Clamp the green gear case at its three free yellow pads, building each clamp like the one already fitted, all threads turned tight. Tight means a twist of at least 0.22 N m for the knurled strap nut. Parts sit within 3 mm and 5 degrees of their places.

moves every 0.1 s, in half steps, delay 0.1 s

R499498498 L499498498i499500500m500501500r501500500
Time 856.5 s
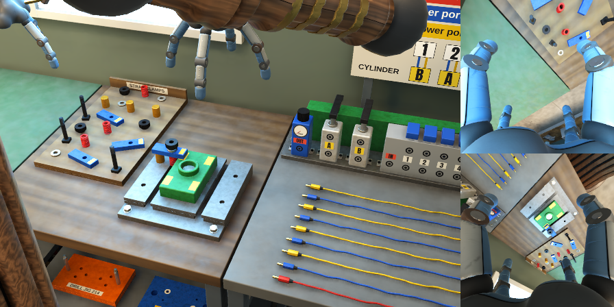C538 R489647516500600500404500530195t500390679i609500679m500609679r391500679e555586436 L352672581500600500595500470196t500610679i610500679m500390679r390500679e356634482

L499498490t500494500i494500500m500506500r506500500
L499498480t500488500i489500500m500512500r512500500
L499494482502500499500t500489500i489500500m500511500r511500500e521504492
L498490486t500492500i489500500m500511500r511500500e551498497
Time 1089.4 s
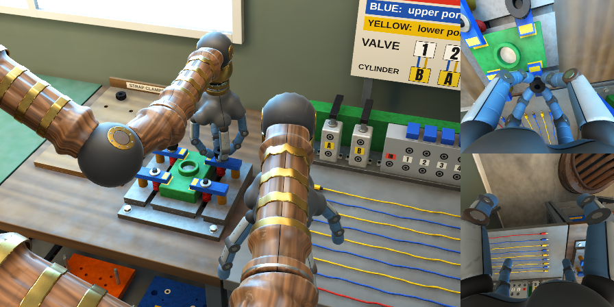C538 R517685413500600500466500594195t500390679i609500679m500609679r391500679e493624312 L487713526500600500477499597027t500524677i523500678m500477678r477501678e444641430

Lt500485492i475501486m502524486r524499486
Lt500493497i488500495m501511495r511499495
L496504501499498498500t500501500i500500501m500500501r500500501
L496504501500494500500i501500500m500499500r499500500
L497504503500488500500t500501499i501500499m500499499r499500499
L497502505500476500500t500502500i502500499m500498499r499500499
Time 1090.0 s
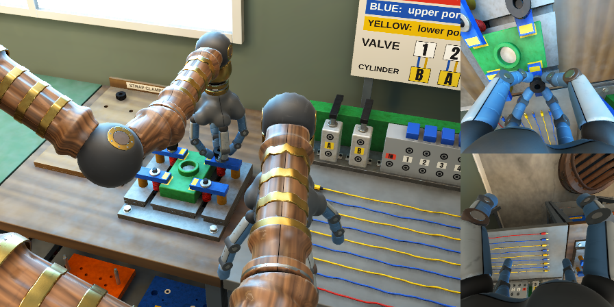C538 R517685413500600500466500594195t500390679i609500679m500609679r391500679e493624312 L487713526500600500475500597031t500526678i525500679m500475679r475500679e444641430

L497500503500446500500t500503500i503500500m500498500r498500500e519472501
L496500501500416500500i502500500m500498500r498500500
L498498501499402498500t500500499e527456499
L498498501500400500500t500499500i502500500m500498500r498500500
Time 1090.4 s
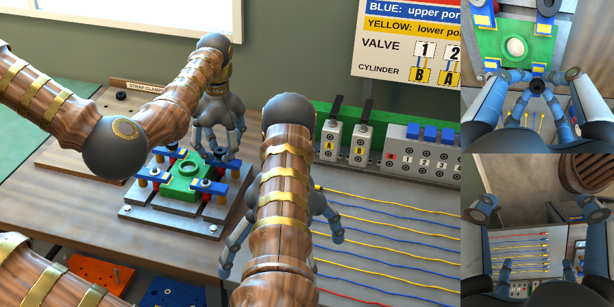C538 R517685413500600500466500594195t500390679i609500679m500609679r391500679e493623312 L487713526500600500440500580036t500529678i528500678m500473678r473500678e447636430

L498498501500400500500t500500501e525454502
L499498502500400500500t500502501i502500500m500498500r498500500
L498498501500400500500t500502501e522460506
L496500501500402500500
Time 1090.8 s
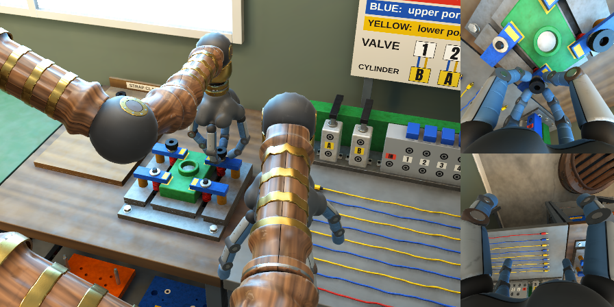C538 R517685413500600500466500594195t500390679i609500679m500609679r391500679e493623312 L488713526501600500401500516038t500529678i529500678m500471678r471500678e452626429

L496498501500402500500e521460509
L496498501500400500500t500501500m500499500
L498498501500400500500
L498498501500400500500e515468510
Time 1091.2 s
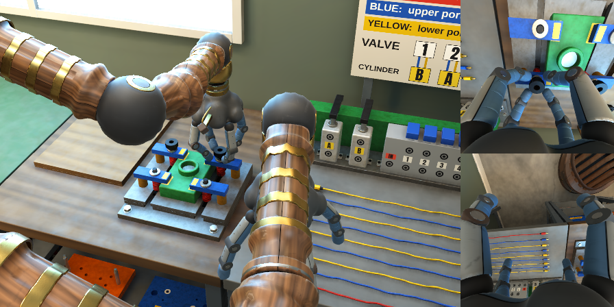C538 R517685413500600500466500594195t500390679i609500679m500609679r391500679e493624312 L487713526500600500417500444041t500530679i530500678m500470678r470500678e456618429

L498498501500402500500
L498500501499404498500e513470511
L496500501499404498500
L498498501500404500500e514468515
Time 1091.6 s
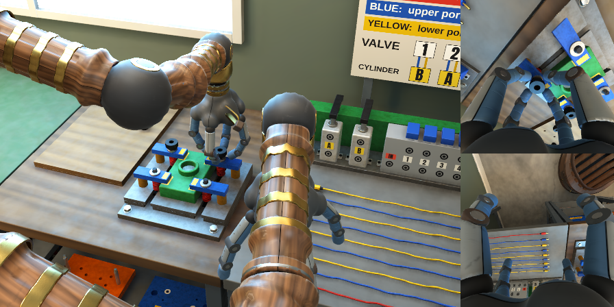C538 R517685413500600500466500594195t500390679i609500679m500609679r391500679e493624312 L487713526500600500478500403042t500531679i530500678m500469678r470500678e459611430

L496498501500406500500
L499498502500406500500
L497498503500404500500e510476516
L498498501500404500500
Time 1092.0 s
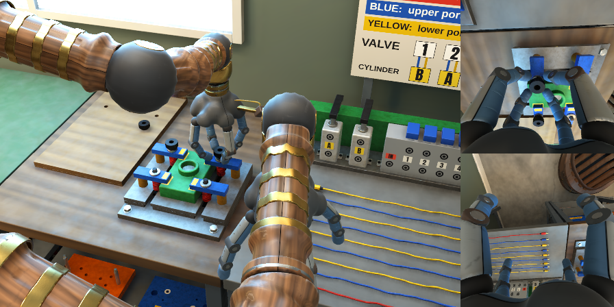C538 R517685413500600500466500594195t500390679i609500679m500609679r391500679e493624312 L487713526500600500548500412042t500531679i530500678m500469678r470500678e461604432

L498498499499406498500
L496500501499406498500e508480514
L496500501500406500500
L499498502500404500500
